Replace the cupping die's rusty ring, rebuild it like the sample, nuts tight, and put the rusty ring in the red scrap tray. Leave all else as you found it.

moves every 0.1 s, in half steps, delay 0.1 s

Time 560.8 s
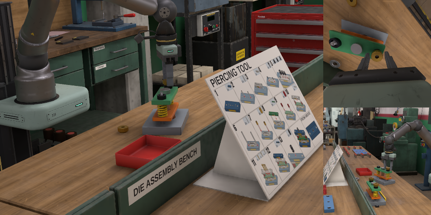C517 R503607675500600500480500598044e418520682

R500500500500462500500
R500500500500432500500
R500500500500410500500
R500500500500396500500
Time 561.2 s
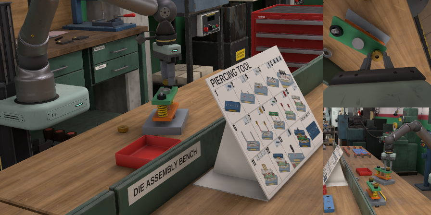C517 R503607675500600500447500585032e417522680

R500500500500392500500
R502500499500392500500
R502500499500392500500
R502500499500392500500
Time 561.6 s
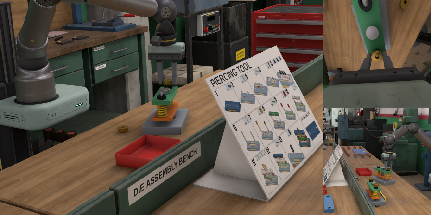C517 R503607676500600500402500518032e415527672

R502500499500392500500
R504500498500392500500
R504500498500394500500
R504500498500392500500
